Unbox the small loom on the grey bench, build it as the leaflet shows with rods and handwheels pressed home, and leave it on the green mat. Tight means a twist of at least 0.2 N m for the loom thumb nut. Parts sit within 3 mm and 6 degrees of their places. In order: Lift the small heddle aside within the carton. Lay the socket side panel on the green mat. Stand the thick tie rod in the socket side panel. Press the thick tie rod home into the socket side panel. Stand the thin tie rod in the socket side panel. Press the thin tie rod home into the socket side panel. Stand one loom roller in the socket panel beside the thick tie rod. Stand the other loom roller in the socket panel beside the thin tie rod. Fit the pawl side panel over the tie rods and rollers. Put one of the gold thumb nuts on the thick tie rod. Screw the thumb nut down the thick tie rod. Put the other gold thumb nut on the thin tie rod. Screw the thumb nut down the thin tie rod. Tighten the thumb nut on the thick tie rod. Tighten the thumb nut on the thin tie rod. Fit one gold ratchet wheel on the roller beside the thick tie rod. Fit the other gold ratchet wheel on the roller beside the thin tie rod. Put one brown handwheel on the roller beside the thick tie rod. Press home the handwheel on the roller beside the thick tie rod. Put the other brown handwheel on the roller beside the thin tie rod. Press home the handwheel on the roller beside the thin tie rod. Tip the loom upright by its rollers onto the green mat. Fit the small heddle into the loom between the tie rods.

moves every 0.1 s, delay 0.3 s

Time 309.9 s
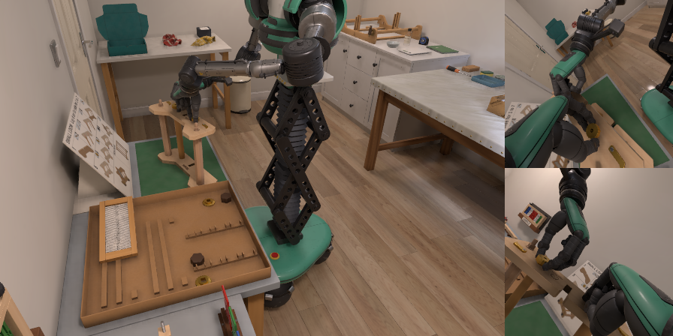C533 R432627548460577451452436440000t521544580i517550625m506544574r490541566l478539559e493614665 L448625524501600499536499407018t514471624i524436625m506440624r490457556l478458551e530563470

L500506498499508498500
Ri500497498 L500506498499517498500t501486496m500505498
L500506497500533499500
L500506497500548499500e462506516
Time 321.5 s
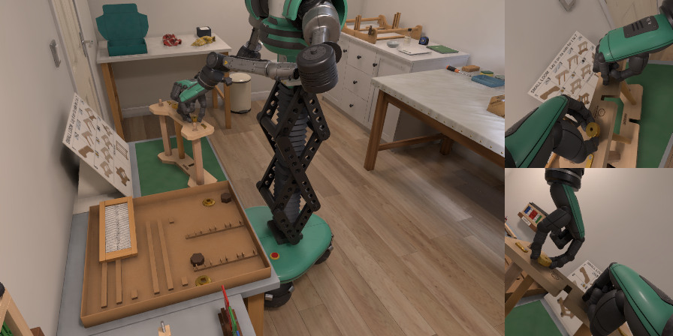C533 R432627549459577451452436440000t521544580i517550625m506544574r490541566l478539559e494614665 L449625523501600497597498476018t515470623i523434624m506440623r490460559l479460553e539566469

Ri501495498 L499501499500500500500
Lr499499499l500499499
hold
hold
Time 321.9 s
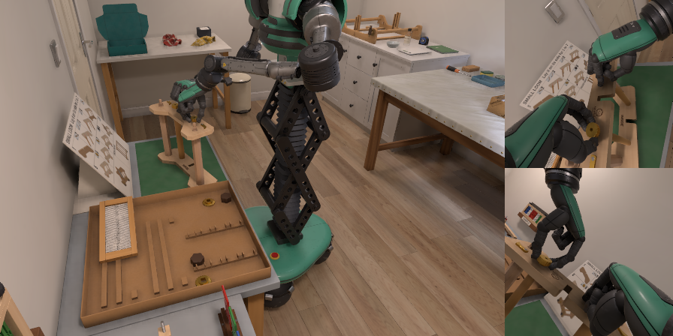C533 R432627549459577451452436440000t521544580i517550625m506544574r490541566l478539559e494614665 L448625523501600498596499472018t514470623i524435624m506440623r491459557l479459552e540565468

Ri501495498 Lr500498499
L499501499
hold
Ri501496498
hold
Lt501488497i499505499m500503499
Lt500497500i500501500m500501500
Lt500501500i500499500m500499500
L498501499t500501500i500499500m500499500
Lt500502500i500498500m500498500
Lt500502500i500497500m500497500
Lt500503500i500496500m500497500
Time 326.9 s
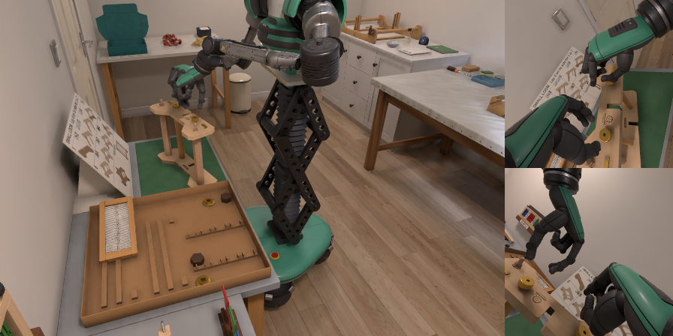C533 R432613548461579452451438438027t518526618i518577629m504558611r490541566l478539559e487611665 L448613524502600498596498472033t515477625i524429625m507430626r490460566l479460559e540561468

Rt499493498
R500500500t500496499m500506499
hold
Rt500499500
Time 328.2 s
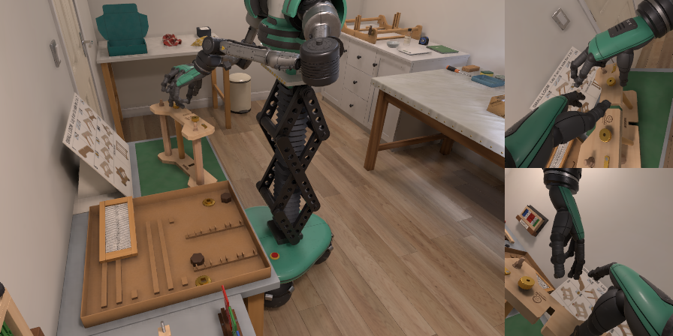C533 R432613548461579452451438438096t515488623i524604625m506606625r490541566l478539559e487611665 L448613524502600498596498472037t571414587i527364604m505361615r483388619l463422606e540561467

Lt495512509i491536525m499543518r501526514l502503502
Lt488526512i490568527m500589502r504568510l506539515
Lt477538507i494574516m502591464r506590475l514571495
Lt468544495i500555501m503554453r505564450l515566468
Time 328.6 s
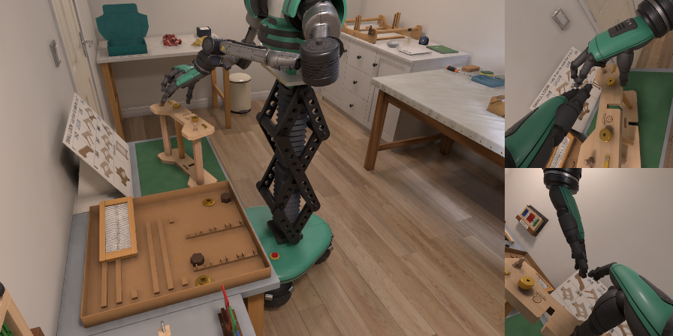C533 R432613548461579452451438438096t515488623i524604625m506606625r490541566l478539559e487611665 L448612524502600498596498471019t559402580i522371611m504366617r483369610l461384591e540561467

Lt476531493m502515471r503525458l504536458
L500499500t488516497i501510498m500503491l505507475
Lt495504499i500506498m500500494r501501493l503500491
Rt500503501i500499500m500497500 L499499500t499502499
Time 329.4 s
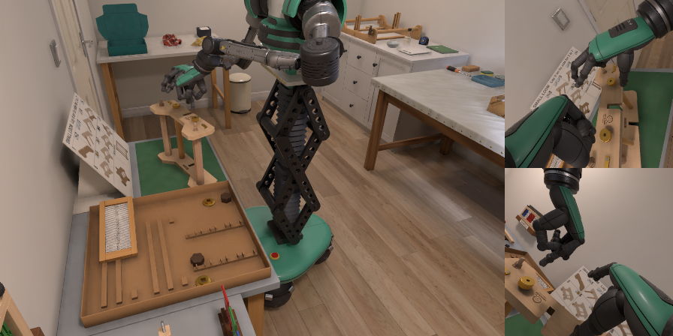C533 R432613548461579452452439437096t515490624i524601626m506604625r490541566l478539559e486611665 L448612523501600499595499470000t523456581i517453624m506457575r490460566l477461560e540561467

R495500504511484498500t500515501i500497500m500494500r500500499l500500499 L476500486509514508500
R496500504512484497500t500501499i500503498m500496500r500500501l500500501 L476500485510514509500
R496499504512484497500t500497499i500500498m500496500 L476500483510515509500
R496499504512483497500t500495499i500507498r500500501l500500501 L478499480510515509500
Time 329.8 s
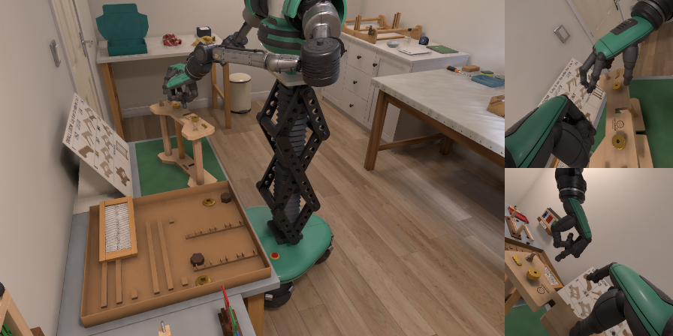C533 R431614549471586457463449422079t515502626i523594628m506598626r490540565l479539559e471600670 L439612519493599509589510456000t521456581i518454624m506457575r490460566l477461559e540562468

R496499504512483497500t500511501i500501500m500493500r500501498l500500498 L483500477510515509500
R496499504512483497500t500501500i501502499m500496500r500501500l500499500 L489500473510514509500
R497499503512484497500t500499499i500494499m500496500r500500501l500500501 L496500471510514509500
R497499503512484497500t500499499m500495500l500500501 L502500471510515509500
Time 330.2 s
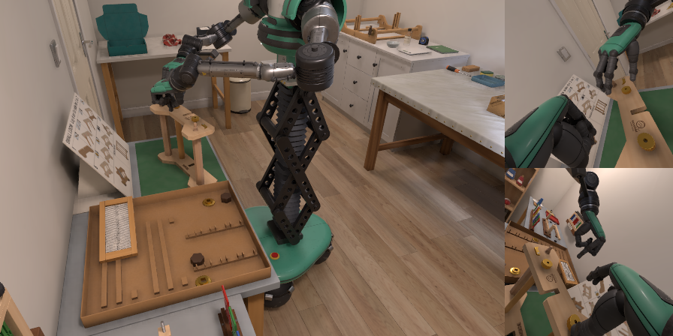C533 R429614551483593467481464409078t515503626i523598627m506593626r490540565l479539559e459587671 L430612512485596525576528441000t521456581i518454624m506457575r490460566l477461559e536567469

R497500503512483497500t500506499i500497498 L511501475509515509500e495509504
R497500503512483497500t500504500i500495499m500495500 L518501480509515509500
R498500502512483497500t500502500i500490500m500495500 L524500488510515509500
R498501502512484498500t500503500i500489500m500495500 L527501496510515509500
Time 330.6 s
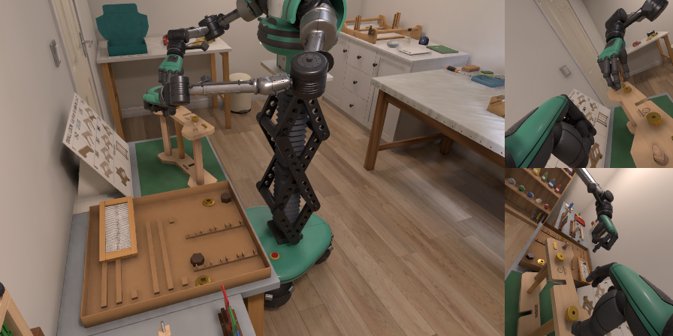C533 R428614553493598480502481402068t515506625i523591626m506587626r490540566l479539560e452579666 L430612501480589542559545433000t521456581i518454624m506457575r490460566l477461559e534572472

R498503502511485498500t500505500i500496500m500495500 L529501501510515509500
R498504502509488498500t500510500i500495500m500494500 L529501503509515509500
R498509501506492499500t500510500i500495500m500494500 L526501504509514508500
R499513501503496499500t500509500i500495500m500494500 L523503504508512506500
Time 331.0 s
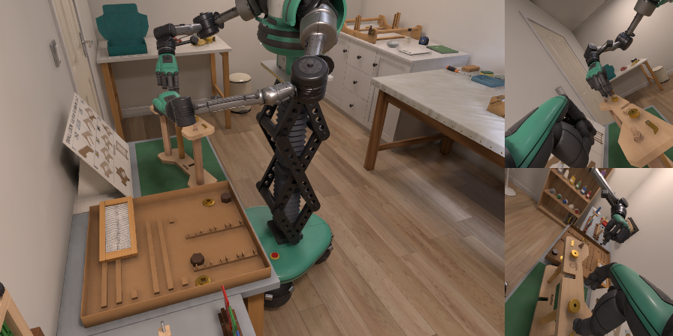C533 R428615555499600496524496403056t515510625i523581626m506581626r490540566l479539560e448576657 L441612498479579557538561430000t521456581i518454624m506457575r490460566l477461559e536575473

R500511501t500503500i500494500m500495500 L516509503505509504500
R500504501500500500500t500501499i500498499m500498499 L508512501503506502500
R500500500t500511498i500493499m500494498r500500498l500500498 L503510501
Rt500502500i500498500m500499500r499500500l501500500
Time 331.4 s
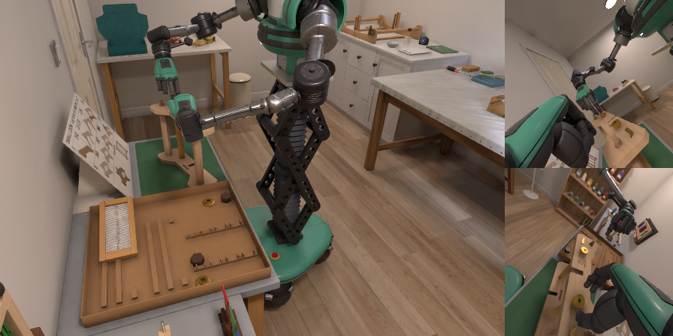C533 R427619555501600501532501405039t515520625i523575626m506573626r490540566l479539560e447576653 L450613500482571569520571432000t521456581i518454624m506457575r490460566l477461559e536579474

Rt500508498i500496499m500496499r500500499l500500499 L500501500500500500500
Rt500496501i500501501m500502501r500500501l500500501 L500499500
L500500500
Ri500502501 L500503500
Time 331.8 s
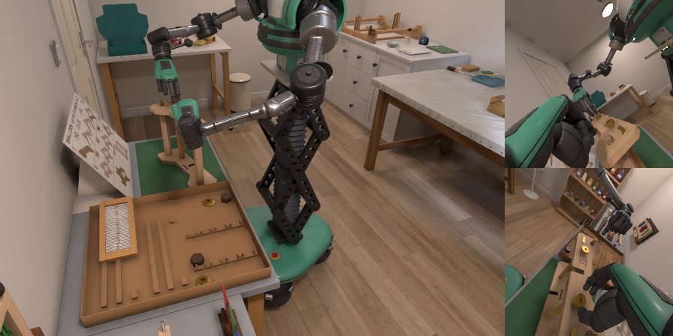C533 R427619555501600501531501405029t515526624i523570625m506569625r490540566l479539559e447576653 L451616500483569570518572433000t521456581i518454624m506457575r490460566l477461559e535580475

L500507500
L500511500
L500514501
L501515501
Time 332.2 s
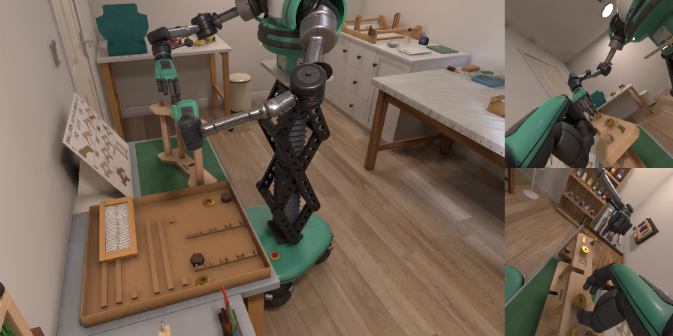C533 R427619555501600501531501405034t515522625i523571626m506571625r490540566l478539560e447576653 L451617500483569570518572433000t521456581i518454624m506457575r490460566l477461559e535581475

L501514500
L500511500
L500508500
L500504500
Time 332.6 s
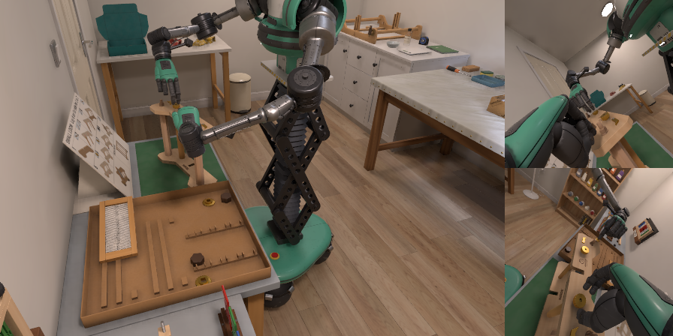C533 R427619555501600501531501405034t515522625i523571626m506571625r490540566l478539560e447576653 L451623500483569570518572433000t521456581i518454624m506457575r490460566l477461559e533583477

hold
L500500500
hold
hold
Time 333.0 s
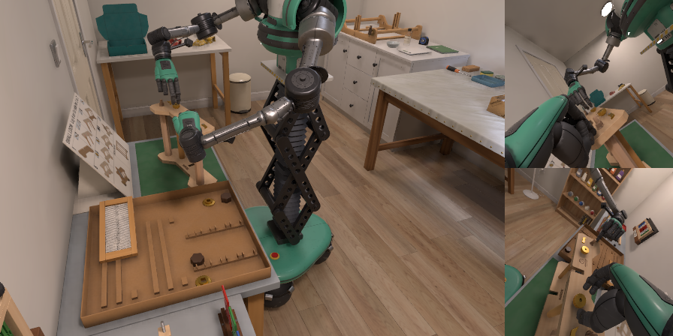C533 R427619555501600501531501405034t515522625i523571626m506571625r490540566l478539560e447576653 L451626500483569570518572433000t521456581i518454624m506457575r490460566l477461559e532584478

L500502500
L500505501
L500507501
L500508500
L500508500i500498501
L501508500i500499500
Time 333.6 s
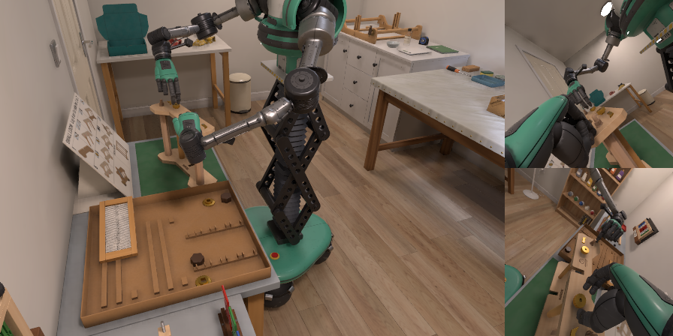C533 R427619555501600501531501405034t515522625i523571626m506571625r490540566l478539560e447576653 L451627500483569570518572433000t521456581i517453624m506457575r490460566l477461559e532584478

L501508500i500501500
L500508501i500502499
L500508502i501505499
L500508502i501507498
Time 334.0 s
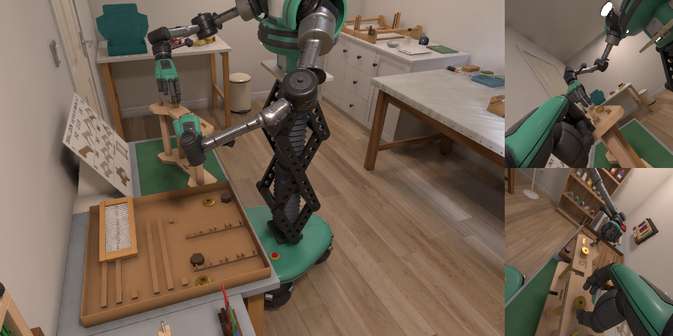C533 R427619555501600501531501405034t515522625i523571626m506571625r490540566l478539560e447576653 L451628500483569570517572433000t521456581i516445626m506457575r490460566l477461559e531585479

L501508502i502510497
L500509502
Li502513497
Li502514496
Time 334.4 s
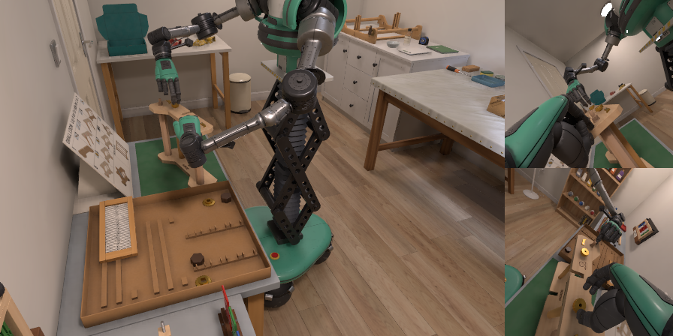C533 R427619555501600501531501405034t515522625i523571626m506571625r490540566l478539560e447576653 L451629500483569571517573434000t521456581i516442627m506457575r490460566l477461559e530585479

L501508501i502516495
hold
L501509501i503517495
R496502501 Li503518494
R494504503500500499500 L500511501
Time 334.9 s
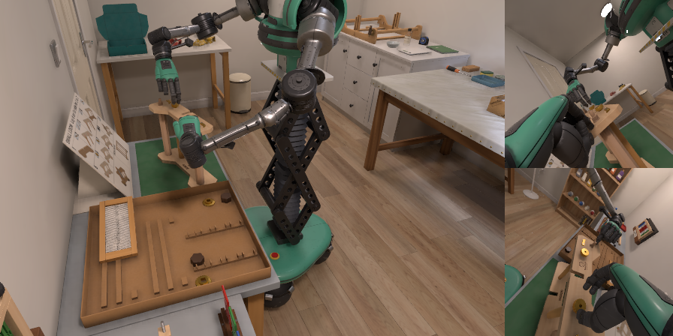C533 R427619555501600501531501405034t515522625i523571626m506571625r490540566l478539560e447576653 L451629500483568571517573434000t521456581i516442627m506457575r490460566l477461559e530585479

R494508503 L500511501i503519494
R496510501 Li503519493
R497511499 Li504521493
R498509499 Li504522492
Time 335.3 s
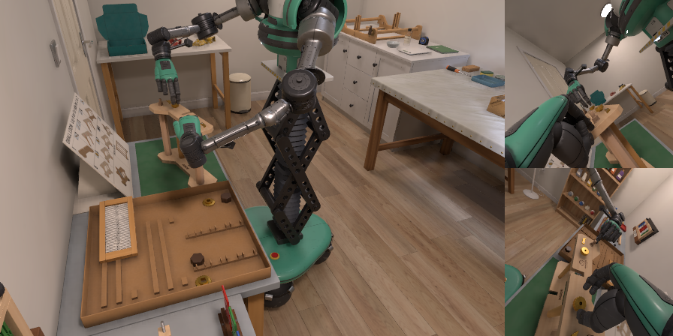C533 R426620556501600501531501405034t515522625i523571626m506571625r490540566l478539560e447577654 L451629500482568571517573434000t521456581i516444627m506457575r490460566l477461559e530586480

hold
Li499523490
L502511501i503523490
Li504524490
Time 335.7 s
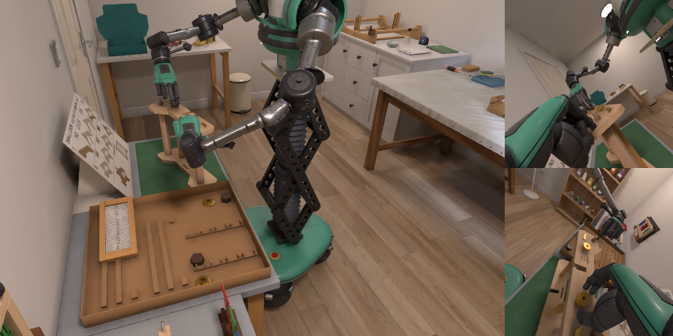C533 R426623557501600501531501405034t515522625i523571626m506571625r490540566l478539560e448578653 L451628500482568571517573434000t521456581i519446627m506457575r490460566l477461559e530586480

Li504523490
Li505524489
L501512500i505522490
R498501497 L501511500i505522490
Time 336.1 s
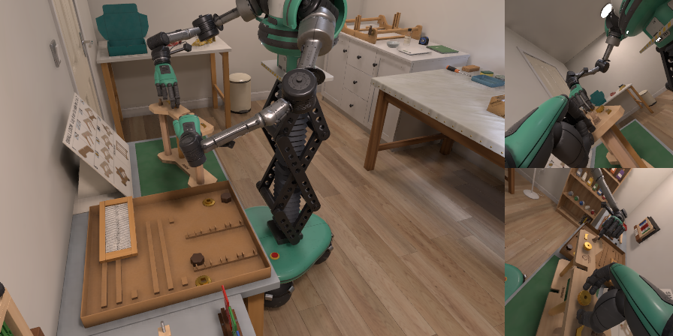C533 R426623557501600501531500405034t515522625i523571626m506571625r490540566l478539560e448578654 L451628500482568571517573434000t521456581i517449625m506457575r490460566l477461559e530585479

Li505522490
Li505522490
L502512499
L502511499i505520491
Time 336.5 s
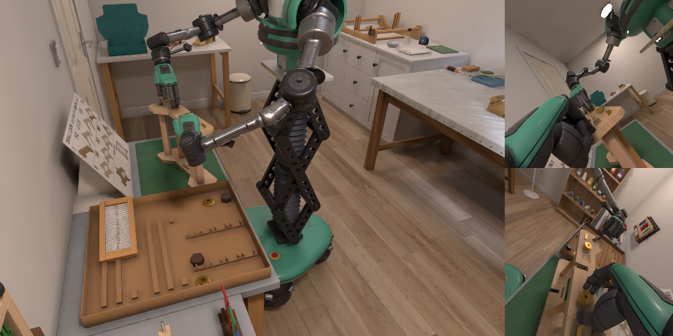C533 R425624557501600501531500405034t515522625i523571626m506571625r490540566l478539560e448578653 L451628501483568571517573434000t521456581i517452625m506457575r490460566l477461559e530585479

hold
R499501498500500499500 Li504519491
R500502498i500499499 Li505520490
L502511499
R499503498i501499499 Li504518491
